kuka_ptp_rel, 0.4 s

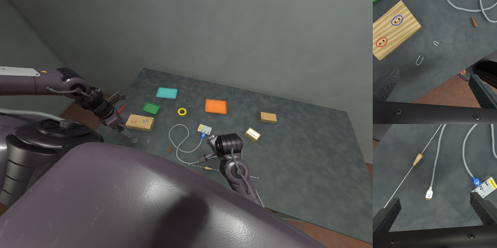R joints 2 12 -50 116 16 -99 66, 357 7 966, 19 6 -98, 49 86 15, 110. L joints 38 118 -75 125 -43 8 76, 253 444 1010, 11 -17 -98, -43 -90 10, 110. Torso joints 870. Base. Camera 113 35 1566, 45 24 -86, 47 -88 0

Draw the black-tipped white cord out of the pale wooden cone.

R: PTP_REL {A1 -2.68, A2 2.37, A3 -0.77, A4 0.81, A5 4.74, A6 4.15, A7 7.26}
L: PTP_REL {A1 -2.59, A2 -11.29, A3 -0.91, A4 7.92, A5 4.51, A6 -13.20, A7 -1.68}
